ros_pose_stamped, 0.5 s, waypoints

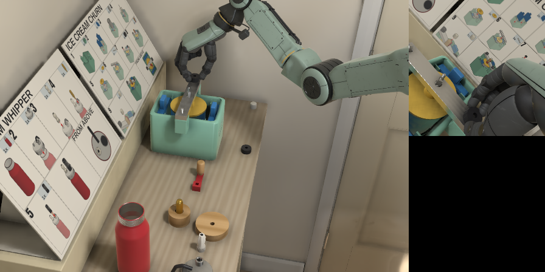R 748 -258 194, 3 1 -100, 87 48 3, 20, tips 20 39 148, 31 79 150, 7 76 149, -14 52 68. Camera 185 1074 1068, 29 -74 -60, -92 -40 4
pose: {position: {x: 0.7482, y: -0.2580, z: 0.1942}, orientation: {x: 0.508, y: 0.861, z: 0.011, w: 0.010}}
gripper: {position: 0.0196}
thumb: {thumb_x: 0.0199, thumb_y: 0.0387, thumb_z: 0.1478}
index: {index_x: 0.0308, index_y: 0.0786, index_z: 0.1498}
middle: {middle_x: 0.0074, middle_y: 0.0763, middle_z: 0.1491}
ring: {ring_x: -0.0135, ring_y: 0.0516, ring_z: 0.0677}

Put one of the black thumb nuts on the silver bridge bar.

pose: {position: {x: 0.7509, y: -0.2559, z: 0.1943}, orientation: {x: 0.592, y: 0.806, z: 0.010, w: 0.011}}
gripper: {position: 0.0051}
thumb: {thumb_x: 0.0211, thumb_y: 0.0529, thumb_z: 0.1432}
index: {index_x: 0.0294, index_y: 0.0704, index_z: 0.1475}
middle: {middle_x: 0.0074, middle_y: 0.0691, middle_z: 0.1465}
ring: {ring_x: -0.0135, ring_y: 0.0507, ring_z: 0.0683}
